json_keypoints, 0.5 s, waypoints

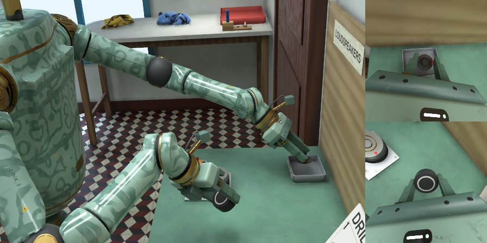R 524 -135 902, 58 29 -76, 76 -53 38, 55. L 748 120 866, 71 -23 -66, -31 -95 0, 38. Base. Camera 533 -964 1490, -10 90 -43, 99 7 -7
{"right": {"points": [454.4, -170.0, 992.5, 496.1, -114.9, 887.4, 552.8, -154.7, 915.7]}, "left": {"points": [662.0, 147.6, 945.2, 738.8, 92.0, 866.1, 756.6, 147.5, 865.8]}, "base": [0.0, 0.0, 0.000]}

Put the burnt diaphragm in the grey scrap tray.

{"right": {"points": [454.2, -170.3, 992.6, 499.7, -117.7, 889.6, 548.8, -152.2, 914.1]}, "left": {"points": [670.4, 150.1, 937.4, 747.7, 95.7, 858.3, 765.0, 148.5, 858.5]}}
